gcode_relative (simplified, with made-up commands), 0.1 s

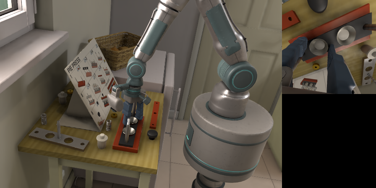R 444 104 47, 5 6 -100, 63 77 8, 61. Base. Camera 348 1070 710, 5 -88 -47, -99 -11 11

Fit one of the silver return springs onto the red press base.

G91 G1 X1.1 Y0.6 Z8.6
